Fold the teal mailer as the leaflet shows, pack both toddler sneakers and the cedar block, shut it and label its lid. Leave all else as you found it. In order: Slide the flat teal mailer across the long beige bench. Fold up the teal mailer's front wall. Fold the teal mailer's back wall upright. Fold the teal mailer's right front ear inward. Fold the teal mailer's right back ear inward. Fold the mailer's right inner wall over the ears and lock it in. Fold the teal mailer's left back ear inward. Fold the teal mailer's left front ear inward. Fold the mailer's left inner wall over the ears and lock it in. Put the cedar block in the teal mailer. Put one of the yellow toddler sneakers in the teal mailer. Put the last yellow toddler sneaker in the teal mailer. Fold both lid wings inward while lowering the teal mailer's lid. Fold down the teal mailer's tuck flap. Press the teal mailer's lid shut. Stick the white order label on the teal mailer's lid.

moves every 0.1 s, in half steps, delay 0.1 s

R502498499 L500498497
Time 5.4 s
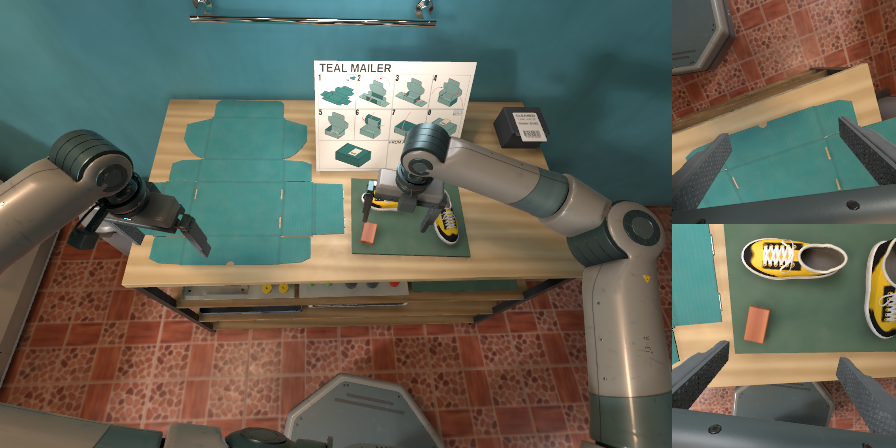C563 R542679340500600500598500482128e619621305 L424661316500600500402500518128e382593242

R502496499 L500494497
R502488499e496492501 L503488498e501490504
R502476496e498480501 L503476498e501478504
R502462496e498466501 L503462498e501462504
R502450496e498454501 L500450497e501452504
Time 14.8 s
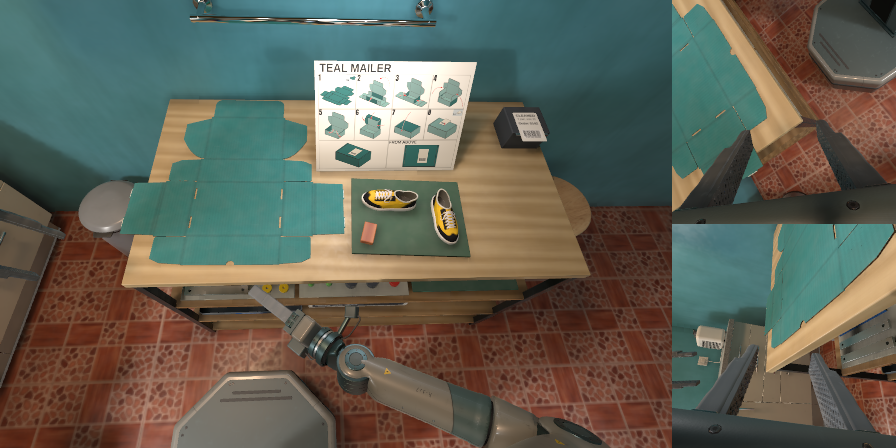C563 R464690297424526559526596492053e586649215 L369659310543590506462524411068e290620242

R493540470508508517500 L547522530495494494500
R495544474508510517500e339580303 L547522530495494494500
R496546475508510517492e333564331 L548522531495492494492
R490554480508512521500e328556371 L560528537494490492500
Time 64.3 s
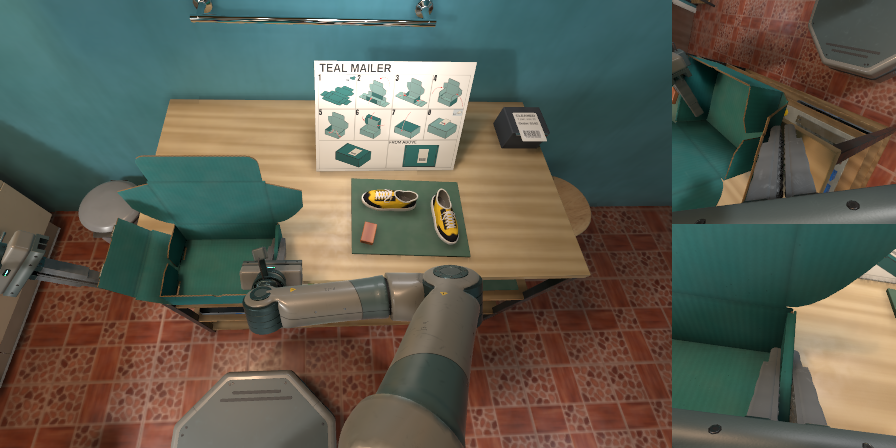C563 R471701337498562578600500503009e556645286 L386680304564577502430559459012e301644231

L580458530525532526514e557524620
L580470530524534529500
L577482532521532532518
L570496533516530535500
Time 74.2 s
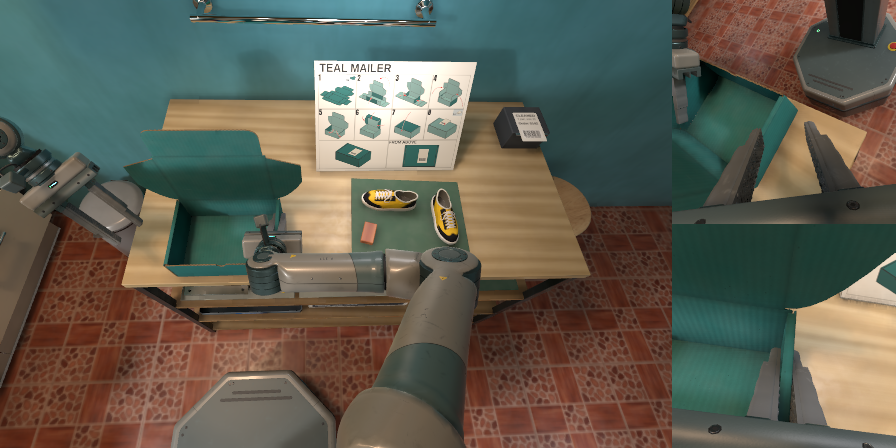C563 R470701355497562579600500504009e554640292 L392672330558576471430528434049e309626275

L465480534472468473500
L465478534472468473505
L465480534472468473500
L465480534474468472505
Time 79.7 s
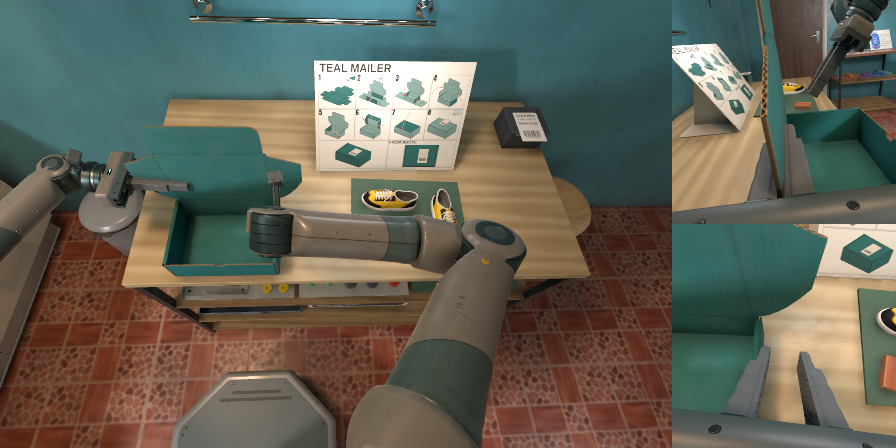C563 R488676343501588548600503491038e568621295 L419671360599514502503495400002e330647277

R634486502458512504505
R635494506459512506500
R633496508461512504505
R633500508461514504500
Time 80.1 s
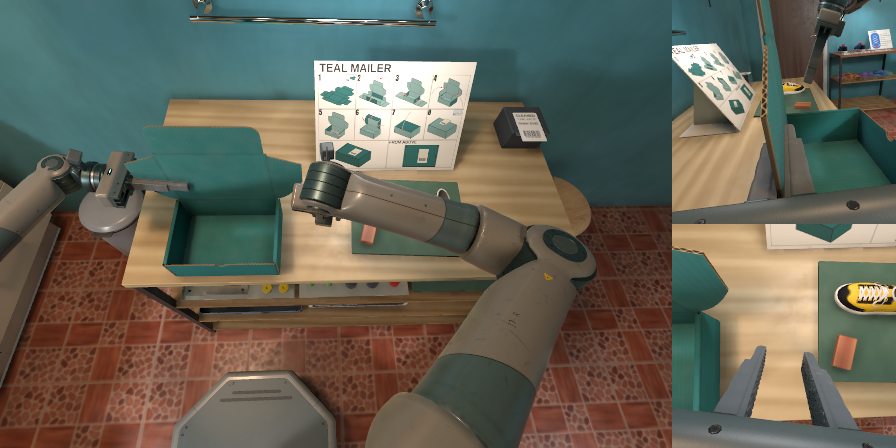C563 R507675344502596529599503485048e582611286 L420671360599514502503495400002e330647277

R630508507461512504508e540458470
R619534508461512504500e523480480
R600556507462512503500e505496496
R565552504472508503500e494508505
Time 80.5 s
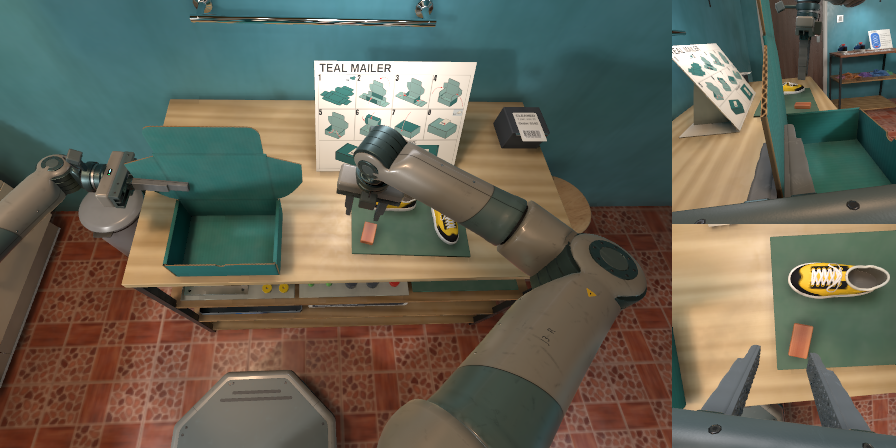C563 R527680346500600507597501477056e587606281 L420671360599515503503495400002e330648277

Re492510506
R510508497494502499500
hold
R500498497
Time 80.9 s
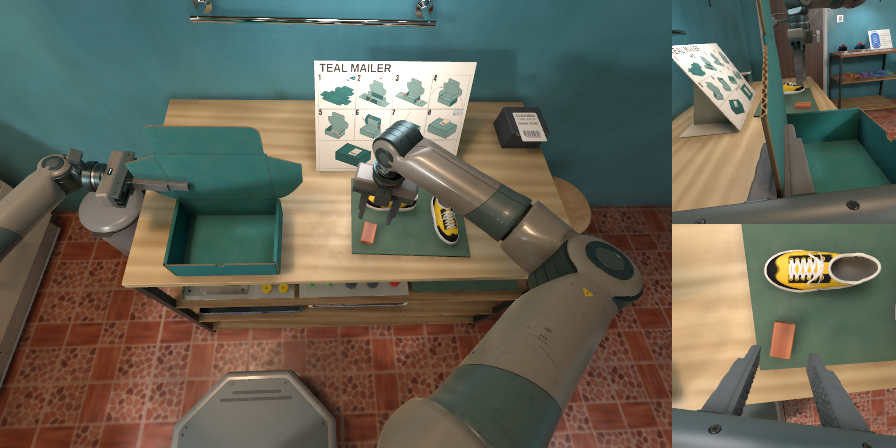C563 R531683346500600500597500475056e587607282 L420671360599514502503495400002e330648277

hold
R499520498
R498556497
R496590495500498500500
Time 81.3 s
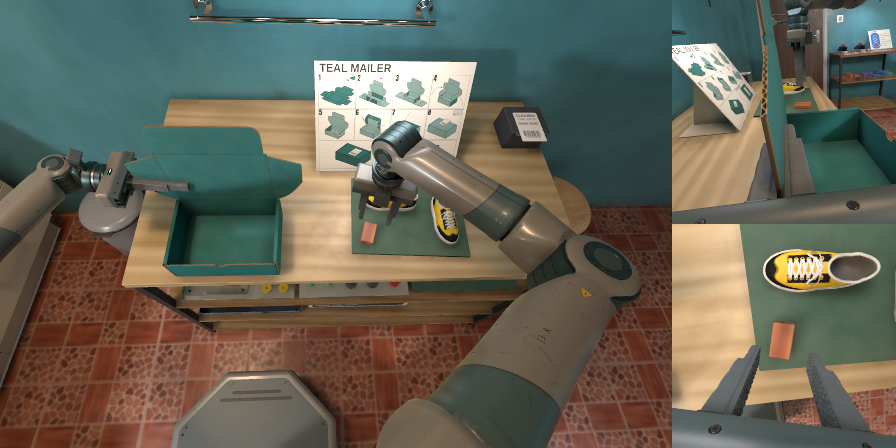C563 R531689346500600499597500475056e586609282 L420671360599514502503495400002e330648277

R498608497
R499600496
R500576497
R499546498
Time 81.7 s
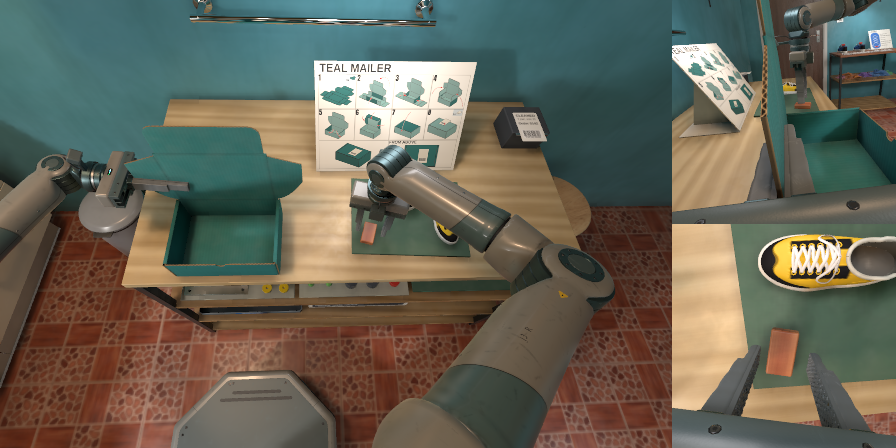C563 R531703345500600499597500476056e583616281 L420671360599515502503495400002e330648277

hold
R499506498
hold
hold
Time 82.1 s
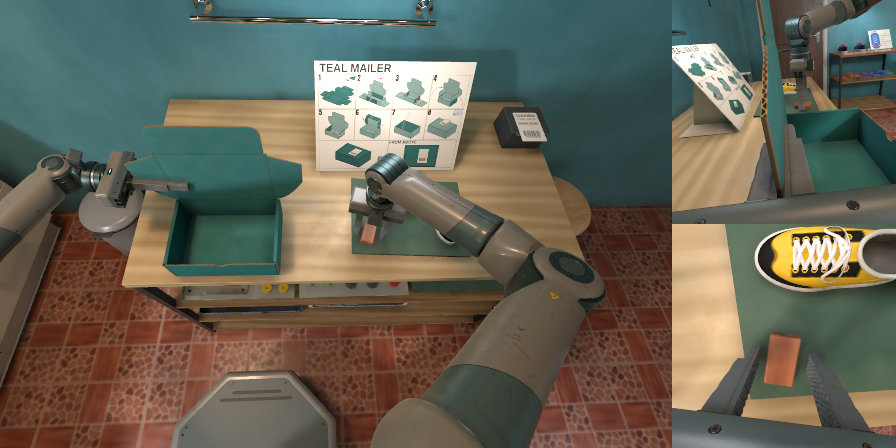C563 R531706346500600500597500476056e583618281 L420671360599514502503495400002e330648277

R499498498502500499460
R500498497502500499460
R500498497500500500460
R500498497500500500490
R499478498500500500490e502486506
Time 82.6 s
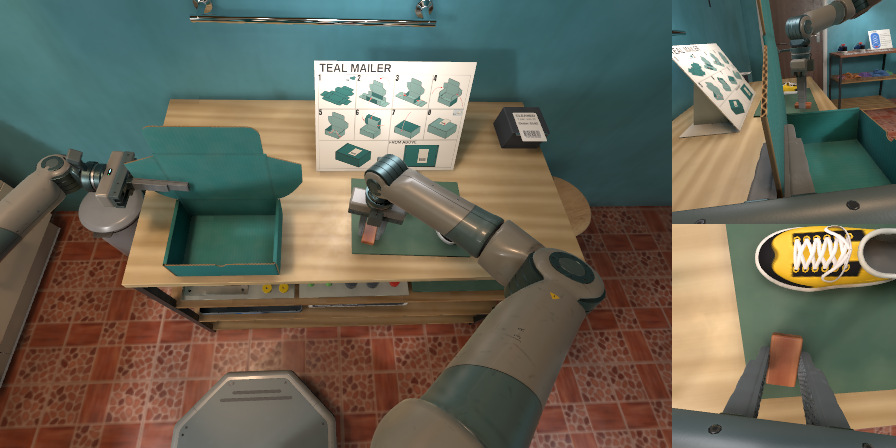C563 R531706345500600500597500476034e583618281 L420671360599514502503495400002e330648277

R499440498500500500490
R499424498
R500440497
hold
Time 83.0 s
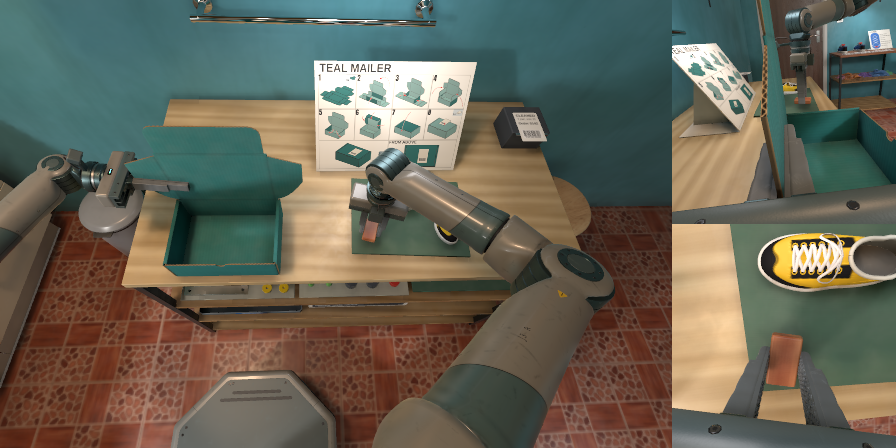C563 R531698345500600500597500476034e585613281 L420671360599514502503495400002e330648277

hold
hold
hold
hold
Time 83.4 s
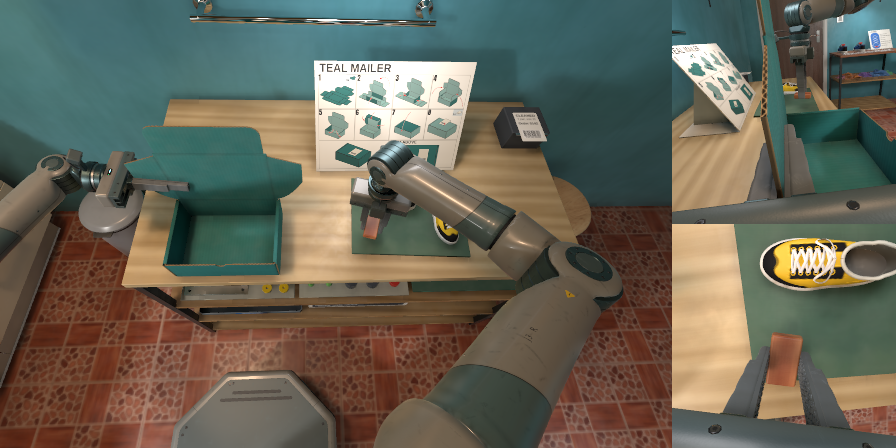C563 R531696345500600500597500476034e585613282 L420671360599514502503495400002e330648277

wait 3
R499496498
hold
hold
R485456496500496500500
R468420494500494500500
R441400484500490500500
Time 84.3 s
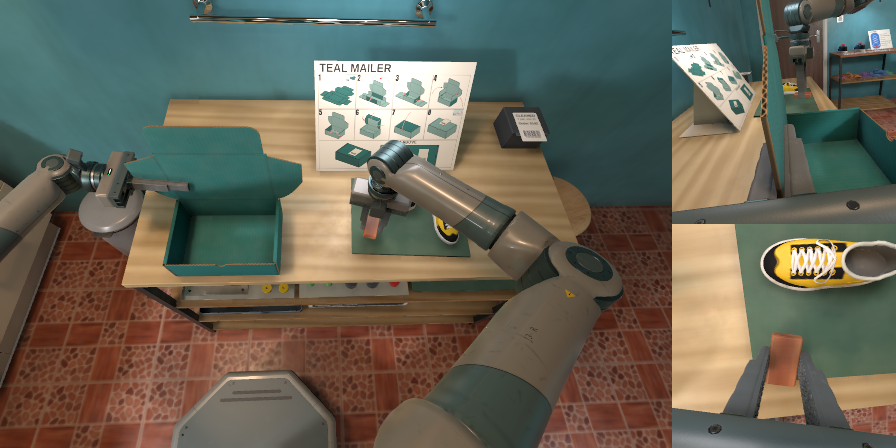C563 R530693345500600500597500477034e585611282 L420671360599515502503495400002e330648277

R418412471500490500500
R397440460500488500500
R384466455500488500500e454504549
R375486456500488500500
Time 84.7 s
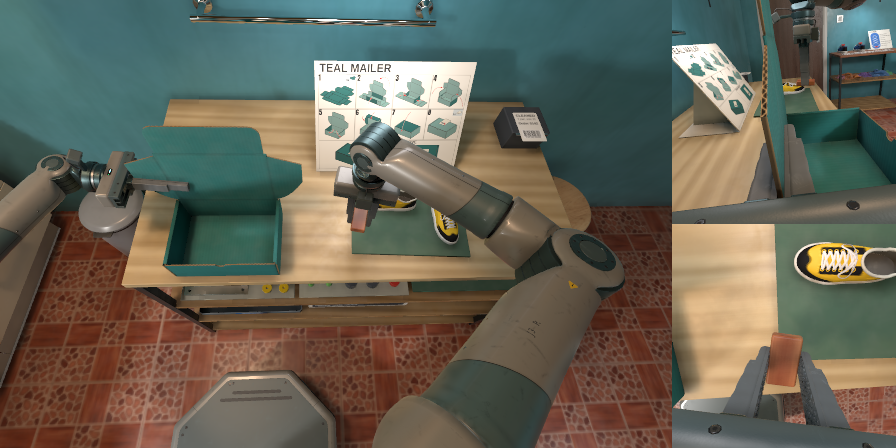C563 R517680341500600501598500483034e581609288 L420671360599514502503495400002e330648277

R370494463500488500500
R366498471498490501500
R364498482498490501500
R363498490498490501500
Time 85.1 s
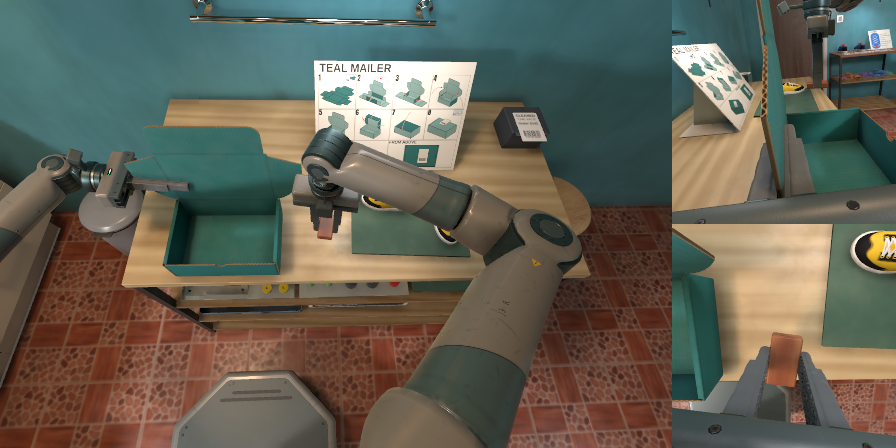C563 R496679336500600500599500489034e569613298 L420671360599514502503495400002e330648277

R362498496500490500500
R363498498501490502500e385514564
R363498498501488502500
R364498499501488502500
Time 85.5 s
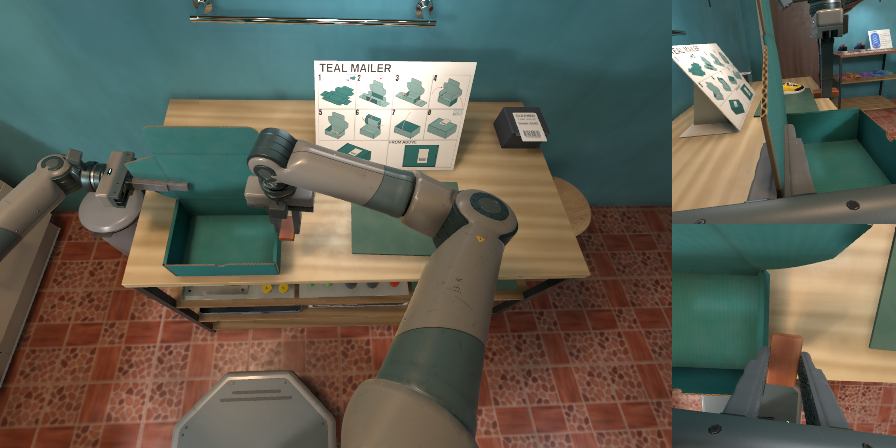C563 R473679335500600500600500495034e551616308 L420671360599514502503495400002e330648277

R363498500501488502500
R364500499501490502500
R370508500501490502500
R400530503
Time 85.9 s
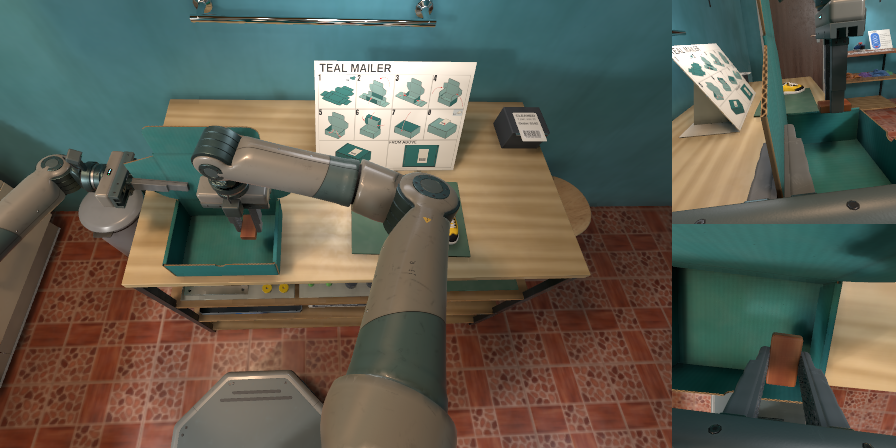C563 R451679336500600500600500501034e531618315 L419671360599514502503495400002e330648277

R434558505
R468580504501498502500
R490594503e481542484
R500596503
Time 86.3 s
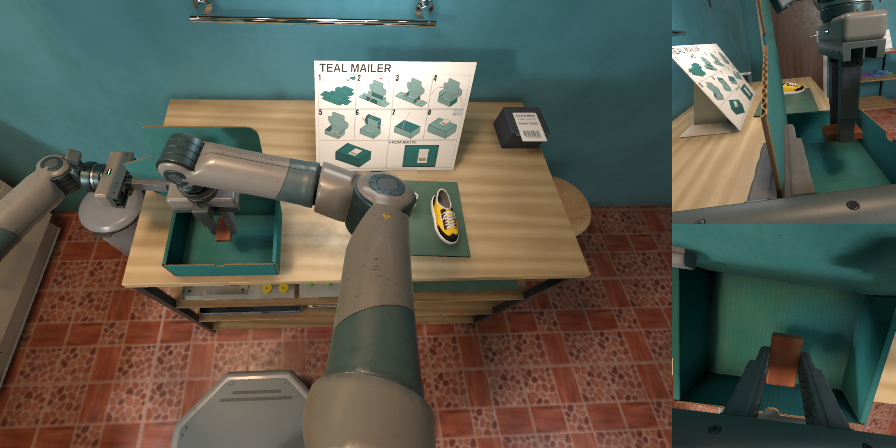C563 R440689337500600500600500504034e522624315 L419671360599514502503495400002e330648277

R501596502
R503580500
R503560500
R503534500
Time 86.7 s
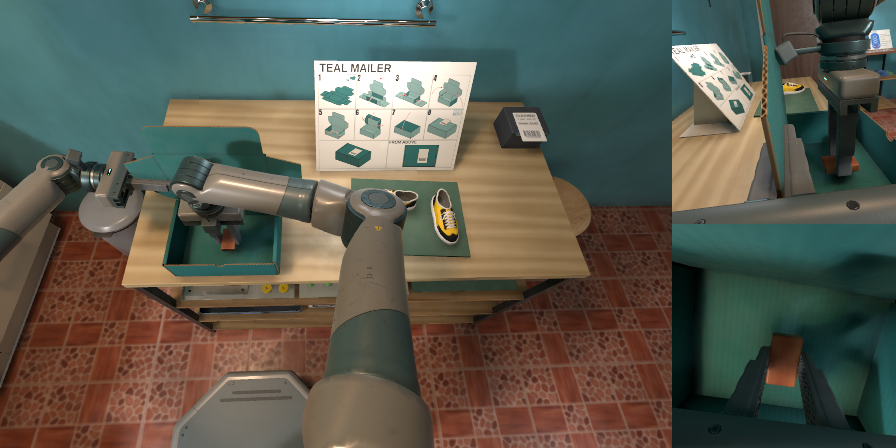C563 R440704337500600500600500504034e521630312 L419671360599514502503495400002e330648277

R502516499502500499510
hold
hold
hold
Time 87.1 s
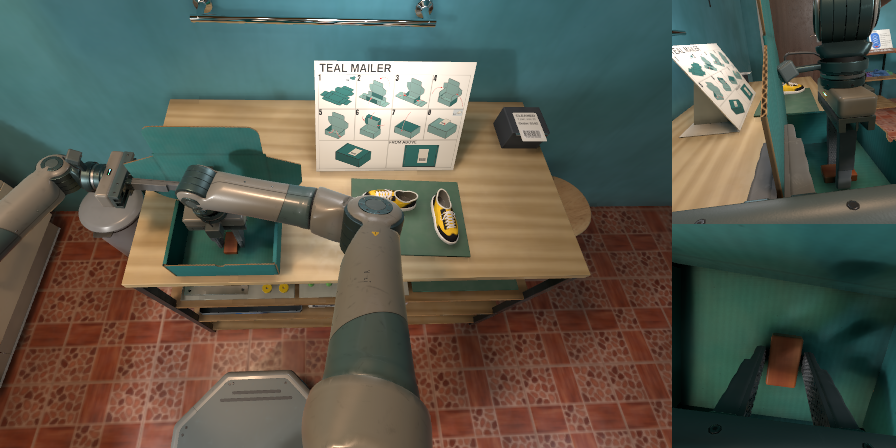C563 R440707337500600500600500504044e520631311 L419671360599514502503495400002e330647277

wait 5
R504498499
hold
hold
hold
